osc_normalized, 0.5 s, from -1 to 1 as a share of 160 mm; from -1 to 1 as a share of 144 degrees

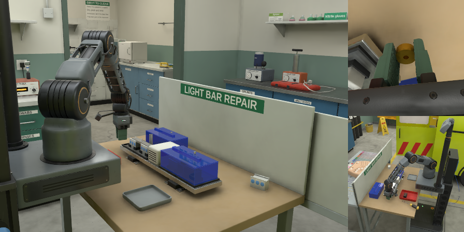R 427 385 59, 1 0 -100, 21 98 1, 23. Base. Camera -241 -951 513, 57 79 -23, 81 -58 2

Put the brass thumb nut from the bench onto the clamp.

[0.058, -0.798, 0.299, -0.002, -0.001, 0.183, 0.61, 0.000, 0.000, 0.000]
